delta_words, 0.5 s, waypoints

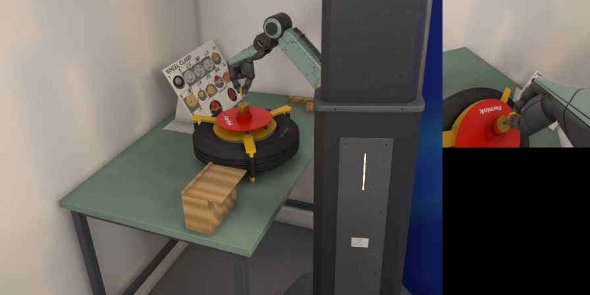R 19 638 1597, -3 100 6, -85 -6 53, 0, tips 20 46 148, 22 65 150, 8 54 76, -14 52 67. Base. Camera 1647, -4 47 88, 100 8 0

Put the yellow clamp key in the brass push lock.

R down 2 near 1 tipaway 0t505515495i503486495m500500500r500499501 B500500500
